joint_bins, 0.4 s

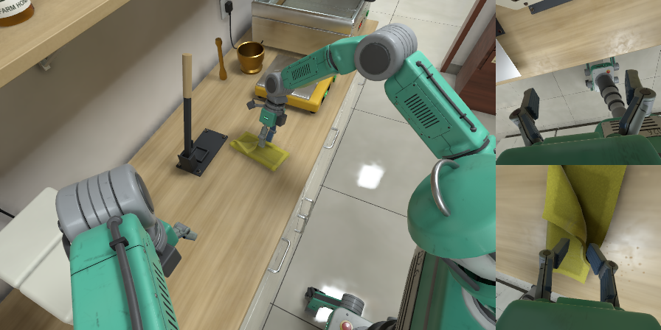R joints 126 18 -3 78 16 -50 -17, 601 -374 35, 6 34 -94, -16 -92 -35, 30. L joints 153 16 39 83 -29 -84 35, 496 188 348, 0 0 -100, 0 -100 0, 116. Torso joints 240. Base. Camera 291 241 828, 32 -50 -80, -87 -48 -4

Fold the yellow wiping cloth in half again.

136 126 128 123 117 113 116 66 128 128 128 128 128 128 128 255 128 128 128 128
